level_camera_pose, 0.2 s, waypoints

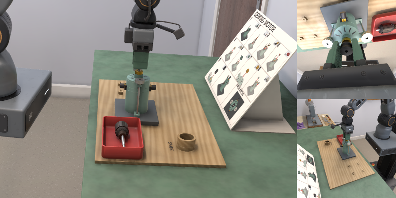R 14 441 1302, 0 100 0, 8 0 -100, 25. Base. Camera 1409, 3 39 92, 100 -8 0
R503610576500600500508500400025 B500500500

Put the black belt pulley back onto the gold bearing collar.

R503612576500600500507500400017
